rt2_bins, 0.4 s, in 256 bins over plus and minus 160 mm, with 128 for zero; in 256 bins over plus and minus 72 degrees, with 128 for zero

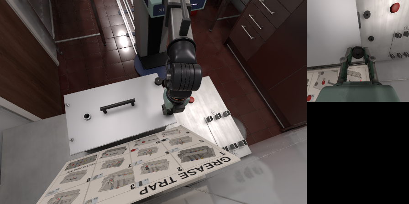R 751 -252 209, 0 0 -100, 12 99 0, 32. Camera 931 -418 767, -38 19 -91, 32 95 6

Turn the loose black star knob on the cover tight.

0 128 128 128 128 128 132 134
